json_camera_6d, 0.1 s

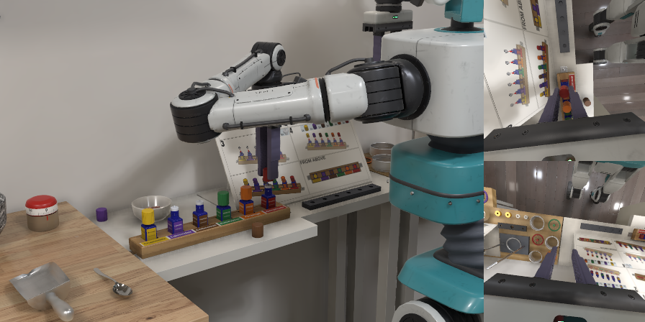R 368 -216 1703, 2 96 29, -84 17 -52, 38. L 59 24 1491, 2 96 29, 60 23 -77, 23. Base. Camera 554, -2 -96 -29
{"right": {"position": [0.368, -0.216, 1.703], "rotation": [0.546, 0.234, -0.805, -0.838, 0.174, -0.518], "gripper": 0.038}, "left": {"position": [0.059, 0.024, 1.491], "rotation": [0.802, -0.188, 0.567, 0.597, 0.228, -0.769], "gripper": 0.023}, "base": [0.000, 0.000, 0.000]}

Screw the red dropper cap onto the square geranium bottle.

{"right": {"position": [0.369, -0.216, 1.703], "rotation": [0.546, 0.234, -0.805, -0.838, 0.174, -0.518], "gripper": 0.038}, "left": {"position": [0.058, 0.030, 1.492], "rotation": [0.807, -0.186, 0.560, 0.590, 0.230, -0.774], "gripper": 0.000}, "base": [0.000, 0.000, 0.000]}
